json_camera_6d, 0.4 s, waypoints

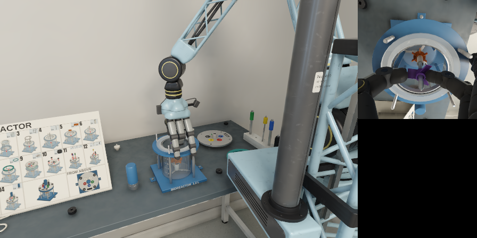R -13 84 841, 3 93 37, 35 34 -87, 28, tips 0 -28 157, 30 100 174, 0 23 160, -30 100 173. Base. Camera 535, -4 -93 -37
{"arm": {"position": [-0.013, 0.084, 0.841], "rotation": [0.935, -0.157, 0.319, 0.355, 0.337, -0.872], "gripper": 0.028, "thumb": [0.000, -0.028, 0.157], "index": [0.030, 0.100, 0.174], "middle": [0.000, 0.023, 0.160], "ring": [-0.030, 0.100, 0.173]}, "base": [0.000, 0.000, 0.000]}

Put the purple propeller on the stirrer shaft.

{"arm": {"position": [-0.014, 0.085, 0.841], "rotation": [0.934, -0.157, 0.320, 0.355, 0.338, -0.872], "gripper": 0.028, "thumb": [0.000, -0.029, 0.157], "index": [0.030, 0.100, 0.174], "middle": [0.000, 0.024, 0.160], "ring": [-0.030, 0.100, 0.173]}, "base": [0.000, 0.000, 0.000]}
